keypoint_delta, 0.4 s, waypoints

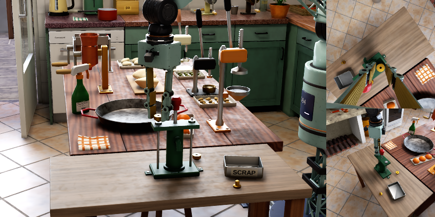R -7 578 1721, 0 100 0, -83 0 56, 40. Camera 1562, 0 31 95, 100 -1 0

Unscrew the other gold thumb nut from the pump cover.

R500500500478501476523501525
